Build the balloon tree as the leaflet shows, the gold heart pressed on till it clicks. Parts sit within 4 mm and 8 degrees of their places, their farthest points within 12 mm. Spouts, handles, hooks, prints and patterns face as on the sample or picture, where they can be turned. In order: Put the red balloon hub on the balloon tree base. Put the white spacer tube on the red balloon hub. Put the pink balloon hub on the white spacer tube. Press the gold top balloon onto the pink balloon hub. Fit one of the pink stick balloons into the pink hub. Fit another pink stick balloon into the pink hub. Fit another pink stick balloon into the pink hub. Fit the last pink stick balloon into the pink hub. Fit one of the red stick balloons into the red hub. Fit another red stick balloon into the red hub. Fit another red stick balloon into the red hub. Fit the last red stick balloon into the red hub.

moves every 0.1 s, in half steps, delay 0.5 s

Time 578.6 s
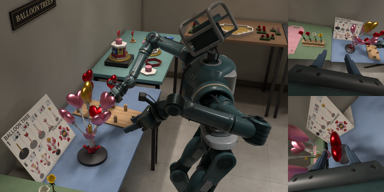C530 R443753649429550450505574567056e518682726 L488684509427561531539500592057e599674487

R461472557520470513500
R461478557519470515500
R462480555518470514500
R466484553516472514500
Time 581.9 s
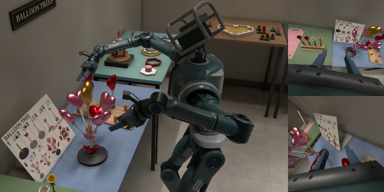C530 R409733688453556432438534570056e507685733 L474684512427561530538500592057e585674490

R527526543518472513500
R521518536517476512500
R515512526511482509500
R510506517508488506500
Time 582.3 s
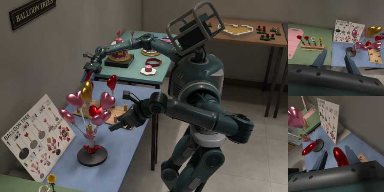C530 R414741696461560430421518559056e508690735 L474684512427561530538500592057e585674490

R505502509
R503500503502498501500
R501502503
hold
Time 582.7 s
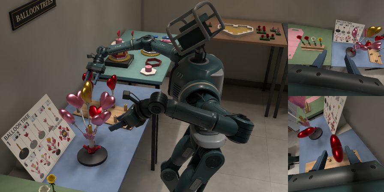C530 R419746705469566431410503544056e509692735 L474684512427561530538500592057e585674490

hold
hold
hold
hold
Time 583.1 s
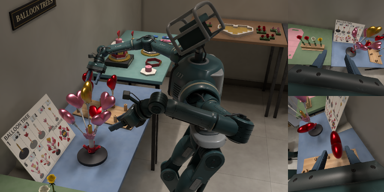C530 R421746707470567432409501541056e510692736 L474684512427561530538500592057e585674490

hold
R501500498
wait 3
R497508492500498500497
R492516483
R486524476500500500497
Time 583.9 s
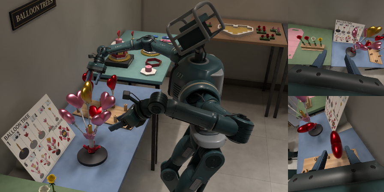C530 R421746706470567432409501541056e510692736 L474684512427561530538500592057e585674490

R485530474
R486530472501500503497
R488528473
R490522478500500500497
R492518483
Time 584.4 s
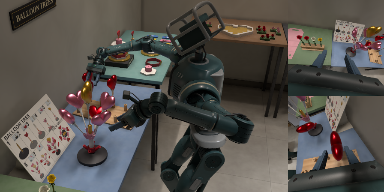C530 R419748704471567432408501540050e508693734 L474684512427561530538500592057e585674490

R495510491500500500497
hold
R501500498500500500497
hold
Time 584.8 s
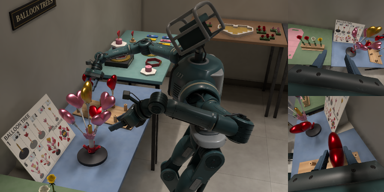C530 R417755698470567432408499540044e505696732 L474684512427561530538500592057e585674490

R500500500
hold
R500500500500500500497
R500500500500500500496
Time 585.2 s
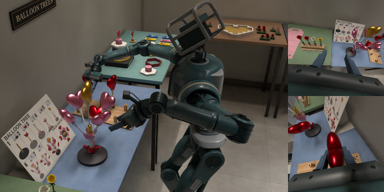C530 R416756697470567432408500540042e504698730 L474684512427561530538500592057e585674490

R500500500500500500508
R500500500500500500508
hold
hold
hold
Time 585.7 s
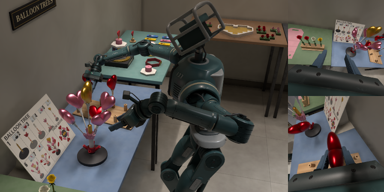C530 R416756697470567432408500540038e504698730 L474684512427561530538500592057e585674490

hold
R500484500
R500466500
R500446500e503466508
R498436499
R494430499502502501500
R489432500504506502500
R477436498508514501500
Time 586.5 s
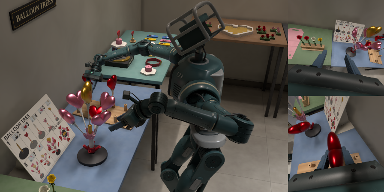C530 R416755697470567432408500540037e504697730 L474684512427561530538500592057e585674490

R462440496512524503500
R451442491515528505500
R449444492517532505500
R448446494519532506500
